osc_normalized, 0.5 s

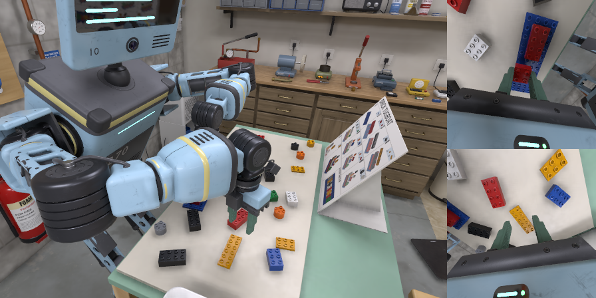R 549 -129 92, 0 -1 -100, 94 -35 0, 44. L 382 39 71, 1 0 -100, -99 -12 -1, 30. Base. Camera 661 -563 571, -30 80 -52, 93 37 3

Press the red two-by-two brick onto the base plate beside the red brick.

[0.000, 0.000, 0.000, 0.000, 0.000, 0.000, 0.19, -0.073, -0.054, -0.030, 0.005, 0.011, -0.022, 1.00, 0.000, 0.000, 0.000]
